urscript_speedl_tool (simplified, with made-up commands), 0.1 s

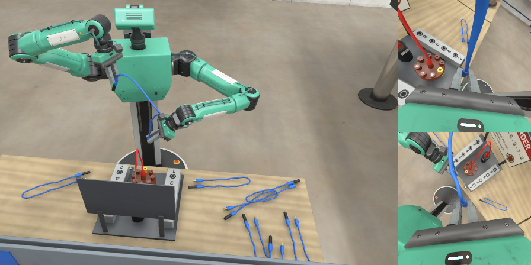R -309 679 1076, 15 98 -9, -51 0 -86, 14. L -184 980 1061, -77 64 -8, -25 -19 95, 15. Base. Camera 1219, 3 66 75, 100 -4 0

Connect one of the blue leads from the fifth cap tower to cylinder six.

right: speedl(in_tool([-0.024, 0.102, 0.208, -0.04, 0.25, 0.28]), a=5)
right: rq_move(255)
left: speedl(in_tool([-0.048, -0.222, 0.044, 0.12, -0.11, 0.10]), a=5)
left: rq_move(255)
set_base([0.000, 0.000, 0.00])
